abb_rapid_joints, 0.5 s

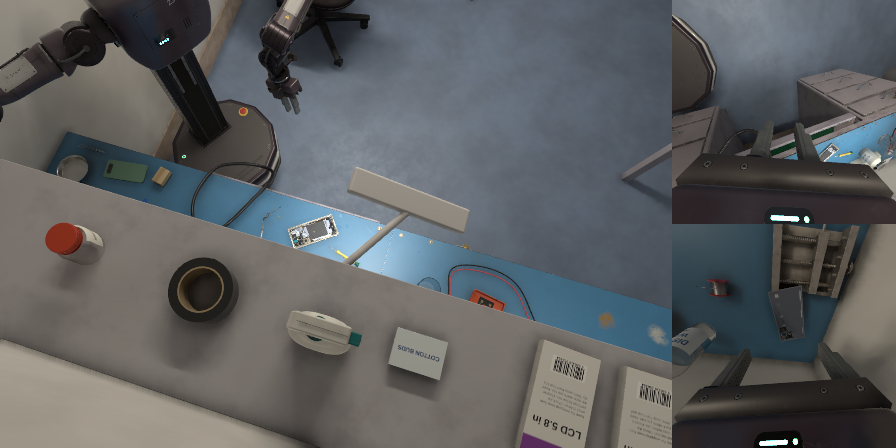R joints 29 96 -47 52 -78 3 5, 238 -779 182, -11 -16 -98, 71 -70 3, 96. L joints 76 59 -94 130 -68 -36 -100, 412 176 137, 39 -5 -92, 89 29 36, 30. Torso joints 748. Base. Camera 1109 -254 1459, -21 19 -96, 67 74 0
T_ROB_R: MoveAbsJ [29.5,95.6,-46.7,52.3,-78.2,3.4,4.9], vmax, fine, tool0;
T_ROB_R: g_MoveTo 96.0;
T_ROB_L: MoveAbsJ [75.7,59.3,-94.4,129.6,-68.4,-36.4,-100.3], vmax, fine, tool0;
T_ROB_L: g_MoveTo 29.8;
Set_torso [748.1];
Set_base [0.0,0.0,0.0];

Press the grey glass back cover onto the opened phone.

T_ROB_R: MoveAbsJ [45.0,81.4,-35.2,22.5,-82.0,-22.7,-25.6], vmax, fine, tool0;
T_ROB_L: MoveAbsJ [75.7,59.4,-94.4,129.6,-68.3,-36.3,-100.4], vmax, fine, tool0;
Set_base [0.0,0.1,0.0];
